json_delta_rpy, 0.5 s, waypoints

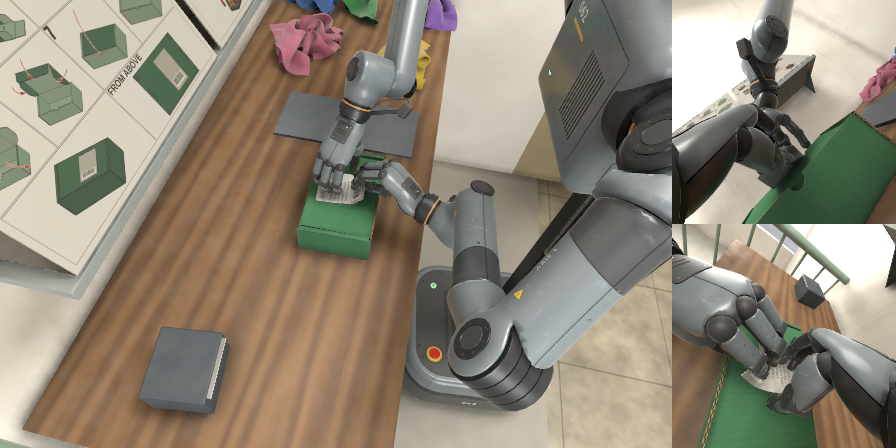R 464 -25 94, -3 -6 -100, 49 87 -7, 47, tips 17 14 124, 26 77 124, 6 78 124, -16 80 121. L 420 -13 103, 78 -28 -56, -43 39 -81, 0, tips 16 -41 123, 24 -54 124, 6 -53 123, -13 -52 121. Base. Camera 424 581 808, 5 -56 -83, -99 -11 2

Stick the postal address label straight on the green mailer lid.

{"right": {"position": {"x": -0.9, "y": -3.0, "z": -11.1}, "rotation": {"roll": -0.4, "pitch": 0.3, "yaw": -0.1}, "grip": 0.53, "thumb": {"thumb_x": 0.1, "thumb_y": -0.2, "thumb_z": 0.0}, "index": {"index_x": 0.0, "index_y": 4.5, "index_z": 0.8}, "middle": {"middle_x": 0.0, "middle_y": 2.1, "middle_z": 1.6}, "ring": {"ring_x": -0.1, "ring_y": 0.1, "ring_z": 0.0}}, "left": {"position": {"x": -0.6, "y": -0.9, "z": 0.9}, "rotation": {"roll": 0.0, "pitch": 0.0, "yaw": -0.1}, "thumb": {"thumb_x": 1.5, "thumb_y": -8.0, "thumb_z": -2.6}, "index": {"index_x": 0.0, "index_y": 2.0, "index_z": -0.8}, "middle": {"middle_x": 0.0, "middle_y": -1.0, "middle_z": 1.0}, "ring": {"ring_x": -0.2, "ring_y": 0.2, "ring_z": -0.1}}}
